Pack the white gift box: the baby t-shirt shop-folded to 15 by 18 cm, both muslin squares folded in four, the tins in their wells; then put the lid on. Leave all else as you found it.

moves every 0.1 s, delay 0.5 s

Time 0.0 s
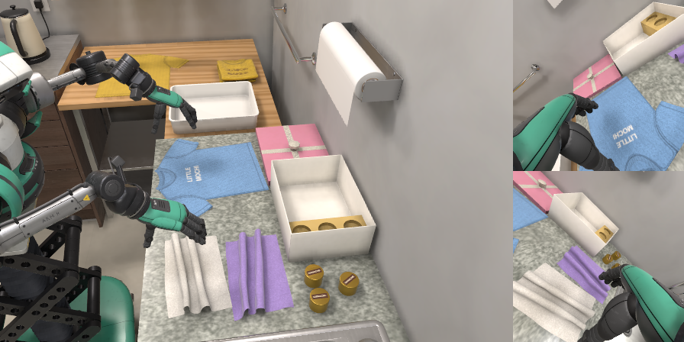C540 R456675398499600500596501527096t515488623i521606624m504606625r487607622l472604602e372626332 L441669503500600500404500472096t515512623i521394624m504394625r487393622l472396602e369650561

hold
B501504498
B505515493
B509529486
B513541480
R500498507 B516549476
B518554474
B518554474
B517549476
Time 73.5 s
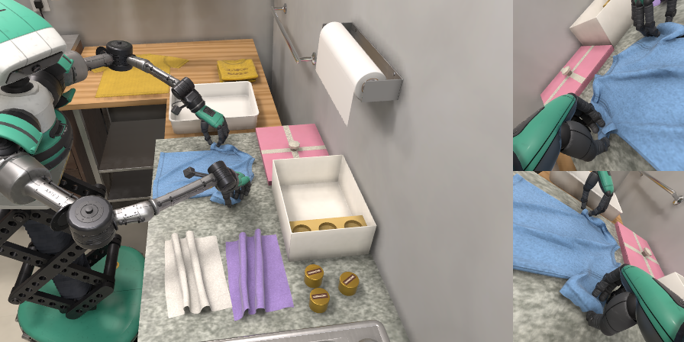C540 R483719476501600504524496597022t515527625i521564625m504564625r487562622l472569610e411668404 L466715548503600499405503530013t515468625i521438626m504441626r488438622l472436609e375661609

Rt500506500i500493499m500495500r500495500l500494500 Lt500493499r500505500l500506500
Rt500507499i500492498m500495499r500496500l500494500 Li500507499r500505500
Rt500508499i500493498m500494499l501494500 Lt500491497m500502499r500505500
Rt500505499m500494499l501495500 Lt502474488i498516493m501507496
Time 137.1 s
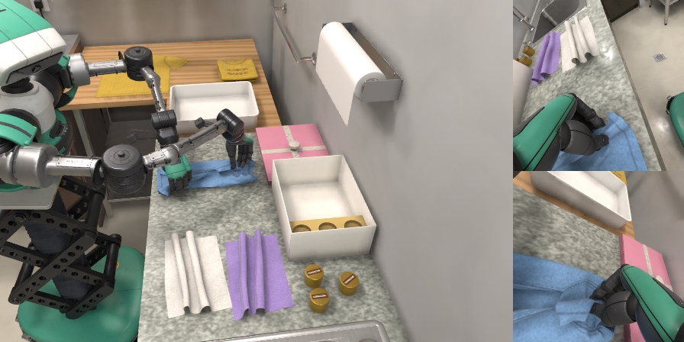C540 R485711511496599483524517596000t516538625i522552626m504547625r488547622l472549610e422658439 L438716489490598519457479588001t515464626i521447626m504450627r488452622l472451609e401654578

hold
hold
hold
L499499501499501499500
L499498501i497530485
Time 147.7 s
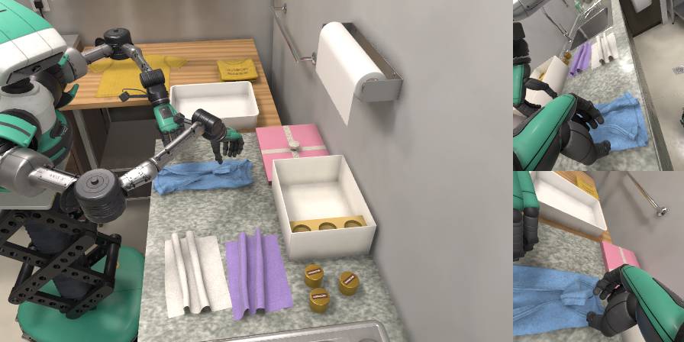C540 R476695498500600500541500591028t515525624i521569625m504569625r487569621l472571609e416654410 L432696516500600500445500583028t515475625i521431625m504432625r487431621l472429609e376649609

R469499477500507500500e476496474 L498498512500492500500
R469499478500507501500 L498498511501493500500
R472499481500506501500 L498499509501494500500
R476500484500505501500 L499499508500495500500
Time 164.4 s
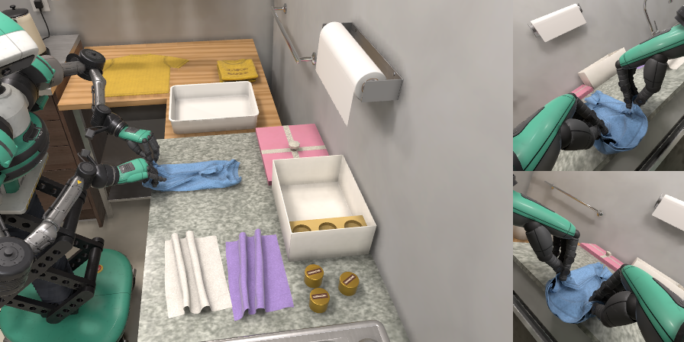C540 R420710490531588535579456542000t516540624i522549625m503548626r488547622l472585610e373672377 L416710512539588474412544519000t513445620i522453624m502451627r487453622l472451609e345670609

L500500500
hold
hold
R501498500 L501498500
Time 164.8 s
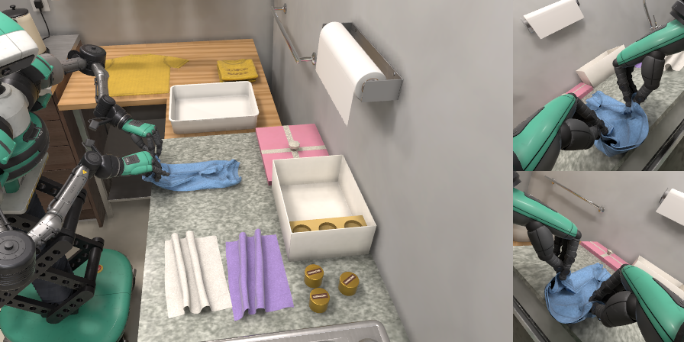C540 R422705490525591533582462543000t516540624i522550625m503548626r488547622l472585610e376669379 L419705513533591475410538520000t513445620i522453624m502451627r487453622l472451609e348665609

R502496500500500501500 L501496501
R503493500499499501500 L503493501501500501500
R504491500499499502500 L504490501501500502500
R506488501499500502500 L506488502501500503500
R507486501498500503500e508490504 L507487502501501503500
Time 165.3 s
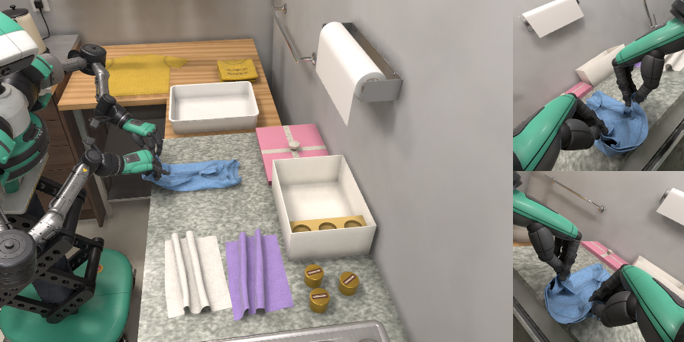C540 R422705490525591533582462543000t516540624i522550625m503548626r488547622l472585610e376669379 L419704513532591475409537520000t513445620i522453624m502451627r487453622l472451609e348665609

R509485502498500503500e509488504 L509485502500501504500i496523487
R510485502498499504500 L510484503500500504500
R512485502498499504500 L512485503501500504500
R514485502498500504500 L513486503502501504500
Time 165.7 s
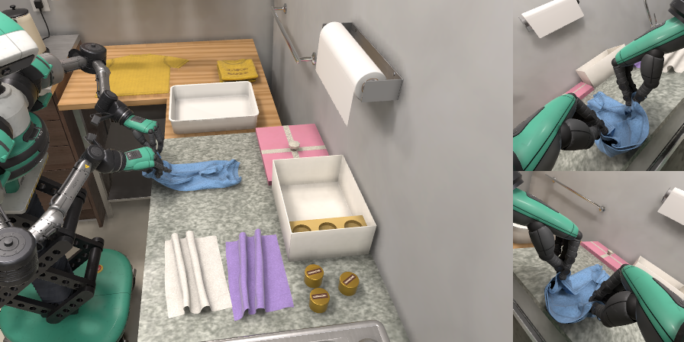C540 R424701490522592532582465544000t516540624i522550625m503548626r488547622l472585610e377667379 L421701513530592476409535520000t513445620i522453624m502451627r487453622l472451609e349663609

R514486502498500504500 L515487503501501505500
R515488502498499504500 L516488503501501505500
R517489503497499504500 L517489503501501505500
R519490503497500504500 L518490503501500505500e512490493
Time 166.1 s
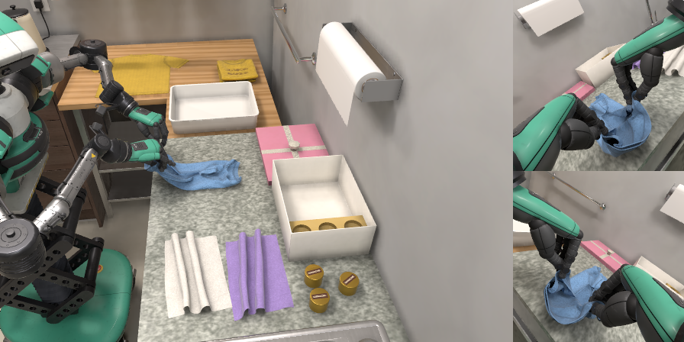C540 R428695491517594529584471546000t516540624i522550625m503548626r488547622l472586610e381663381 L424695515525594476407530521000t513444619i522453624m502451627r487453622l472451609e351659609

R520491503498500504500 L520491503501500504500
R521492503498499504500 L521492504502500504500
R522492503497499505500 L522493504502500505500
R522494503497500505500 L522494503501501505500
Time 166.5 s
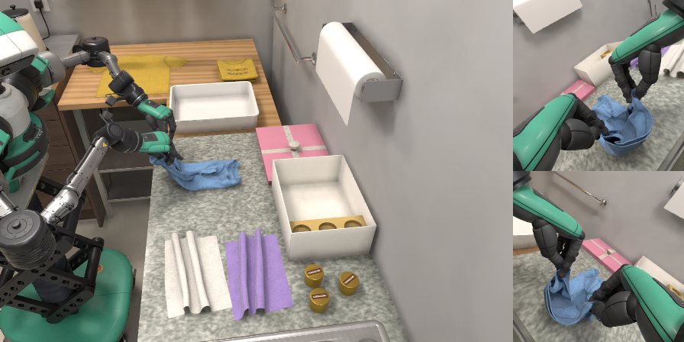C540 R434690492511596526585477547000t516540624i522550625m503548626r488547622l472586610e385660384 L431689516517596478405522523000t513444619i522453624m502451627r487453622l472451609e355656607

R521497504498500504500 L521497503501501505500
R520500503498500504500 L520499503501500505500
R520502503497499504500e509495515 L520502503501500504500
R520504503497499504500 L521504503502500504500
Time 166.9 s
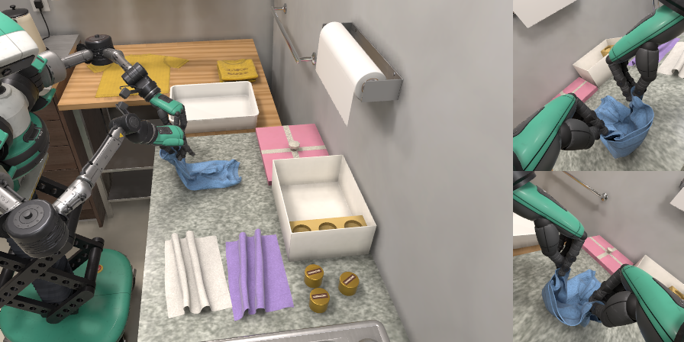C540 R443686493504597522586485549000t516540624i522550625m503548626r488547622l472586610e390658390 L439686517510597480404515524000t513444619i522453624m502451627r487453622l472451609e361653603

R520506504497500504500 L520507503502500505500
R520509504497500504500 L520509503501501505500
R520510503497500504500 L520510503501501505500
R519511503498500504500 L519510503502500505500
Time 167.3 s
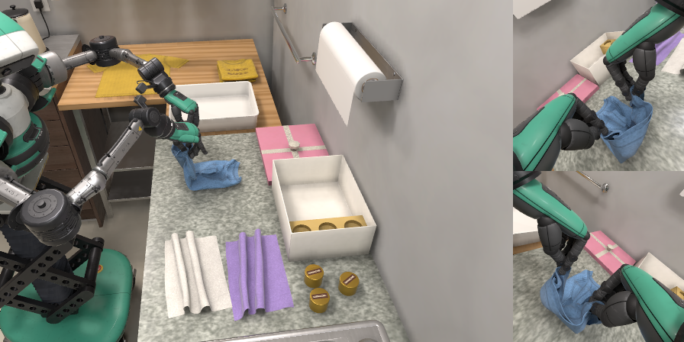C540 R451685494498598519586492550000t516540624i522550625m503548626r488547622l472586610e395656397 L447685519503598481403507525000t512444619i522453624m502451627r487453622l472451609e367651598

R518511503498499504500 L518511502502500504500
R516510503498499504500 L517511502501500504500e511499485
R515511502498500503500 L515511502501501503500
R514511502498500502500 L513510502501501503500
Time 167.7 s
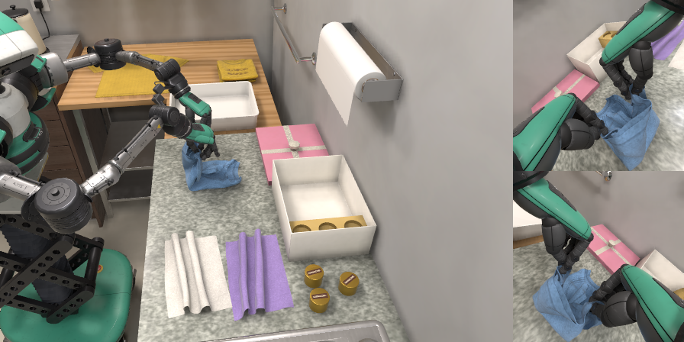C540 R460689496490598514586502551000t516540624i522550625m503548626r488547622l472586610e399655404 L457688520494598483403498526000t512444619i522454624m502451627r487453622l472451609e373652592

R512511502498500502500 L511511501501500503500
R510510502498499502500 L510510501501500502500
R508509501498499502500 L509509501501500502500
R506507501 L507507501
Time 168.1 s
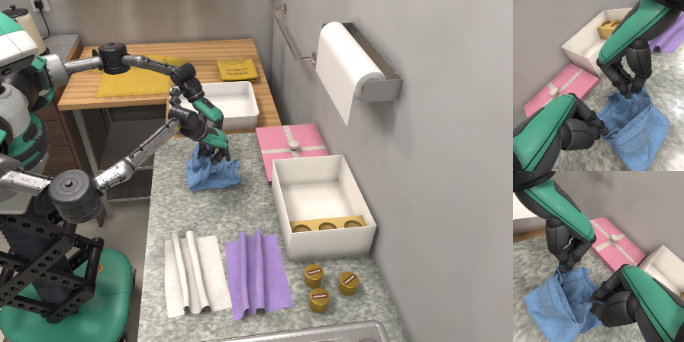C540 R468694497483598511585509552000t516540624i522550625m503548626r488547622l472586610e402656413 L465693521486598485404491527000t512444619i522454624m502451627r487453622l472451609e378652585

R504505501 L504505500
R502503501500500500500 L502503500500500500500
R501501500 L501501500
hold
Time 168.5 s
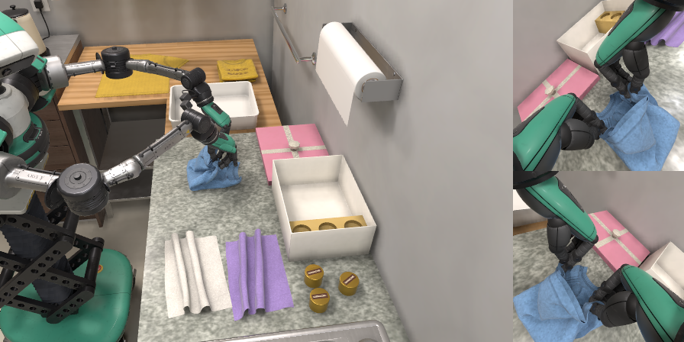C540 R473698497479597508584514552000t516540624i522549625m503548626r488547622l472586610e404657420 L469698522482597487405486527000t512444619i522454624m502451627r487453622l472451609e382654579

R500500500 L500500500
hold
hold
R501501499499500501500 L501501501501500501500
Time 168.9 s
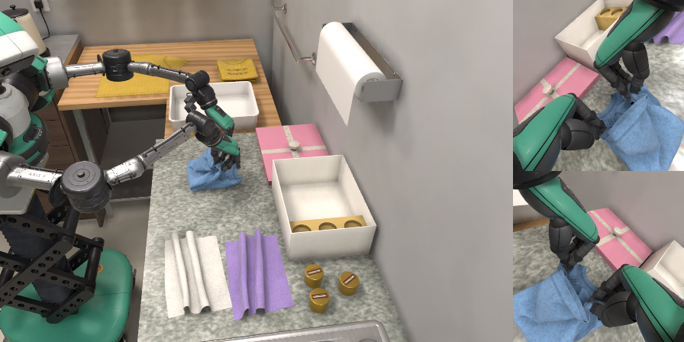C540 R474701498478597507584515552000t516540624i522549625m503548626r488547622l472586610e404658423 L471700522481597487405485527000t512444619i522454624m502451627r487453622l472451609e383655576

R503502498 L502502502
R505504497498501501500 L504504503501500501500
R506506496 L505505504502499502500
R506506496498501501500 L505506504502498502500
R507507496497502501500 L506507503502498501500
R507508497497502501500 L506508503503499501500
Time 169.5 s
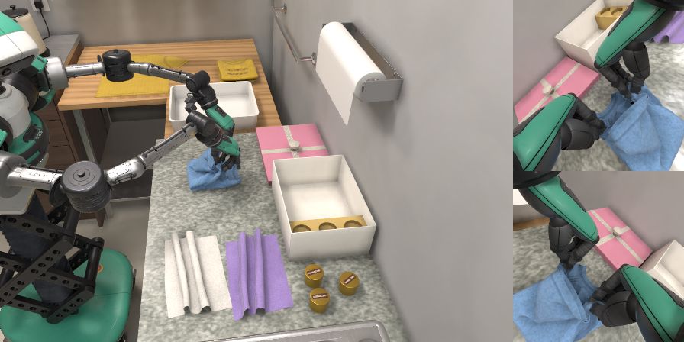C540 R475701498478597507584516552000t516540624i522549625m503548626r488547622l472586610e404658423 L471701522480597488405484527000t512444619i522454624m502451627r487453622l472451609e383655575

R506508499497501501500 L506508503503499501500
R506509499497501501500 L506509503502499501500
R506509500498501500500 L505509502502499501500
R505509500498501500500 L505509502502498501500
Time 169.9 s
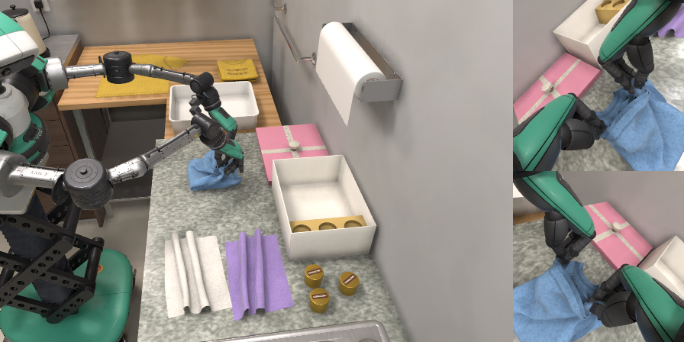C540 R477703496476597505584518551000t516540624i522549625m503548626r488547622l472586610e405658426 L473703524478597489405481526000t512444619i522454624m502451627r487453622l472451609e385655572

R504508500498501500500 L505508501502498501500
R503507500498501500500 L504506501
R503505500 L502504500501500500500
L501502500501500500500
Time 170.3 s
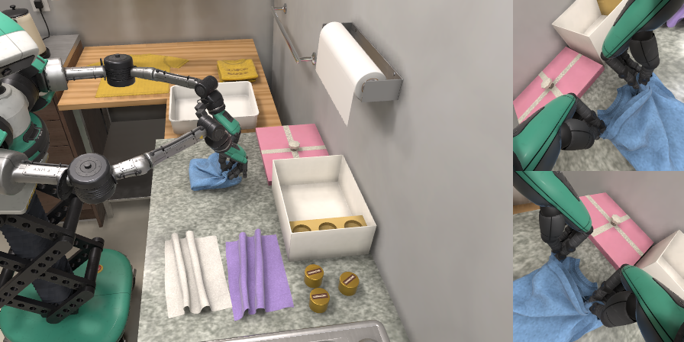C540 R480707495475597501585522548000t516540624i522549625m503548626r488547622l472586610e405658431 L476706525477597492405479524000t512444619i522454624m502451627r487453622l472451609e386656568

hold
hold
hold
R500500500m502487492
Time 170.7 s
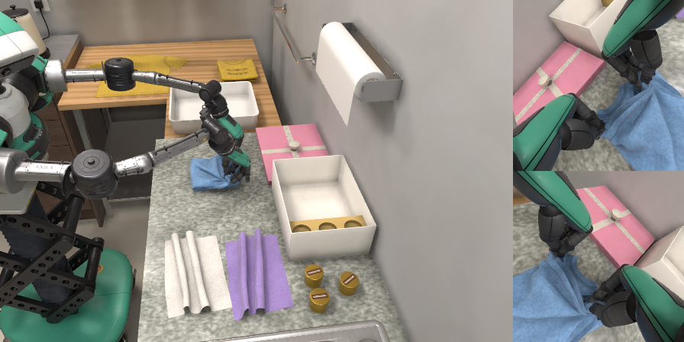C540 R482711495474597499586524546000t516540624i522549625m503548626r488547622l472586610e405659435 L478711526475597494405476521000t512444619i522454624m502451627r487453622l472451609e388657563

R501500500500501499500t504531483i497482491m502494495r499505500l501498500 L501500500499500499500t506483489i497514493m502507495r500495500l499496501
R501500501501500498500t501507495i499502498m500510499r499517503l501490501 L501500500499500498500t504508501i499496500m501493499r499486501l498489501
R501499501501500498500t499487501i500517501m500522502r499520501l501488499 L501499500500500498500t503528505i500478502m501481499r500481501l499477501
R501499501501500498500t499482501i499519500m500519500r500516499l502489498 L501499499500500498500t503532505i500481501m501482499r500482500l501484499
R501499500501500498500t500478502i499519499m500515500r500508498l500497497 L501499499499500498500t503541507i500477502m501485501l501491499
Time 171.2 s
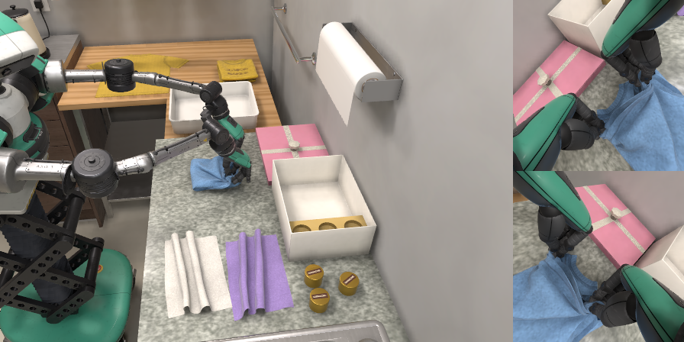C540 R483711495474597498586524546000t516540624i522549625m503548626r488547622l472586610e405659436 L478711526475597495405476521000t512444619i522454624m502451627r487453622l472451609e388657562

R501500500501500498500t500490501i499508499m500504499r501505499e500498496 L501500500499500498500t504548509i500471503m501488502l501496499
R501499500501500498500t500498501i500501500l499501500 L501500500500500498500t505527503i498481501m501496500
R501499500t500502500 L501500500500500498500t500501500i499496500
R501500501501500499500 L501500500499500498500t499490501i500504501
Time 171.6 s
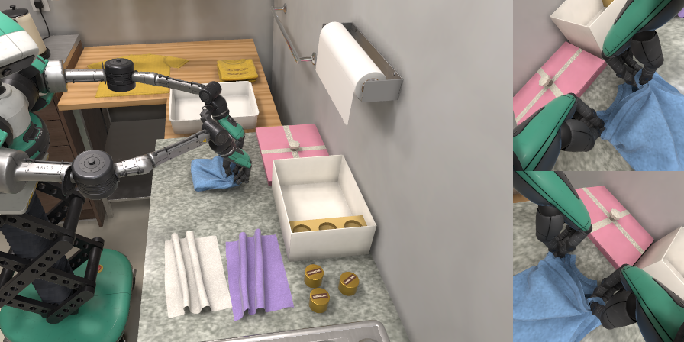C540 R483712495476597499586522546001t515541622i522555625m504557625r487561624l473576612e405660435 L479711526477597495405478521000t513444617i521453623m502446625r487441622l470440611e388657563

R501499501502500498500 L501499500499500498500t498489500i501506500
R501499500501500498500 L501499500500500498500
R501500500501500498500 L501500499500500498500i500502500
L501500500499500498500
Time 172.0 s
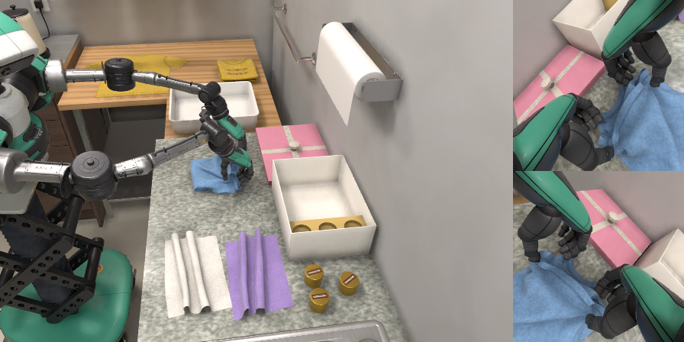C540 R484711495479598500587518546034t515522625i521572625m504571625r488570622l473573609e405659433 L480711526480598494404481521044t516487624i521425625m504431626r487430622l472429610e387657564

hold
R500499501 L500499500
R500499501500500499500
hold
